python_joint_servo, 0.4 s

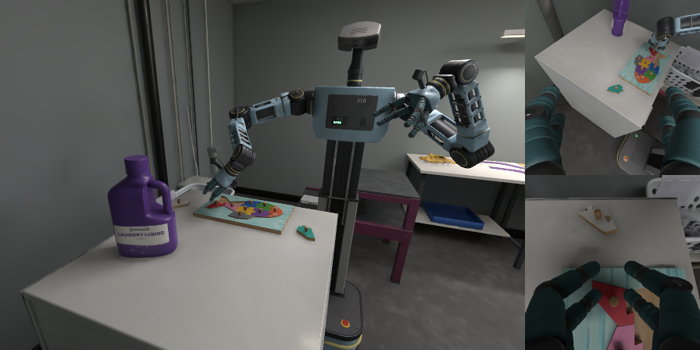R joints 53 66 -75 96 -140 95 35, 447 -492 69, -1 -64 -77, -100 1 0, 25, tips 19 -21 131, 19 21 131, -19 21 131, -19 -21 131. L joints 45 39 -12 126 -94 94 -86, 443 114 382, 34 -69 -64, -85 -52 10, 112, tips 19 66 131, 19 -66 131, -19 -66 131, -19 66 131. Torso joints 915. Base. Camera 1255 -29 464, -90 -28 -33, -31 95 2
right.servo_j([0.923, 1.147, -1.301, 1.673, -2.450, 1.665, 0.612])
right.gripper.move(0.025)
right.move_thumb(0.019, -0.021, 0.131)
right.move_index(0.019, 0.021, 0.131)
right.move_middle(-0.019, 0.021, 0.131)
right.move_ring(-0.019, -0.021, 0.131)
left.servo_j([0.786, 0.686, -0.202, 2.196, -1.649, 1.635, -1.501])
left.gripper.move(0.112)
left.move_thumb(0.019, 0.066, 0.131)
left.move_index(0.019, -0.066, 0.131)
left.move_middle(-0.019, -0.066, 0.131)
left.move_ring(-0.019, 0.066, 0.131)
torso.move(0.915)
base.move(0.000, 0.000, 0.000)

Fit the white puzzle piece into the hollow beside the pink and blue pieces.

right.servo_j([0.971, 1.174, -1.223, 1.364, -2.320, 1.544, 0.411])
right.gripper.move(0.026)
right.move_thumb(0.019, -0.020, 0.132)
right.move_ring(-0.019, -0.022, 0.131)
left.servo_j([0.786, 0.686, -0.203, 2.195, -1.649, 1.635, -1.501])
